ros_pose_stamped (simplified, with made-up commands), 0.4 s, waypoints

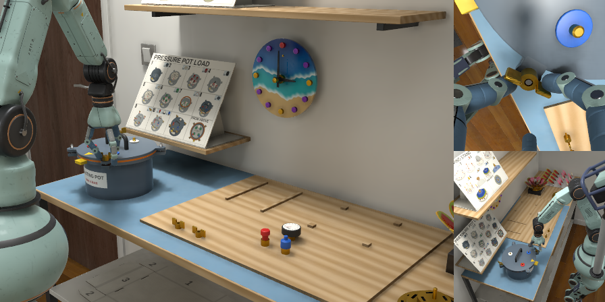R 365 138 164, 1 -1 -100, 65 -76 1, 61, tips 0 -23 146, 20 11 148, -60 35 146. Base. Camera -556 -1195 658, 70 65 -29, 68 -74 0
pose: {position: {x: 0.3646, y: 0.1379, z: 0.1643}, orientation: {x: 0.938, y: 0.347, z: 0.001, w: 0.004}}
gripper: {position: 0.0609}
thumb: {thumb_x: 0.0000, thumb_y: -0.0226, thumb_z: 0.1464}
index: {index_x: 0.0202, index_y: 0.0112, index_z: 0.1479}
middle: {middle_x: -0.0603, middle_y: 0.0348, middle_z: 0.1463}
base: {forward: 0.0000, left: 0.0000, turn_left: 0.000}

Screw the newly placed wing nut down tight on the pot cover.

pose: {position: {x: 0.3550, y: 0.1448, z: 0.1638}, orientation: {x: 0.997, y: -0.075, z: 0.000, w: 0.000}}
gripper: {position: 0.0460}
thumb: {thumb_x: 0.0000, thumb_y: -0.0231, thumb_z: 0.1463}
index: {index_x: 0.0099, index_y: 0.0124, index_z: 0.1421}
middle: {middle_x: -0.0604, middle_y: 0.0348, middle_z: 0.1462}
base: {forward: 0.0000, left: 0.0001, turn_left: 0.000}
